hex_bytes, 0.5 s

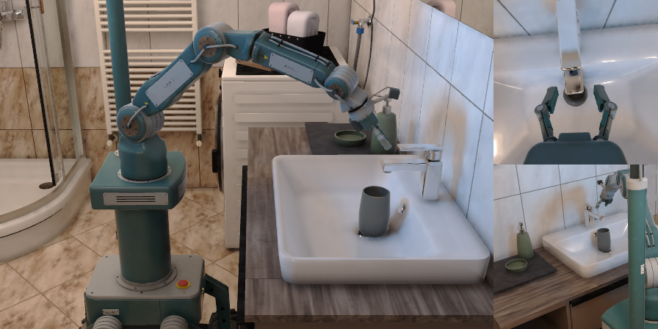R 359 555 1443, 61 79 -4, -5 -1 -100, 50. Base. Camera 787, 0 39 92, 100 1 0

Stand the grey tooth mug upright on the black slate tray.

3D48E6A1062078093F497800800800
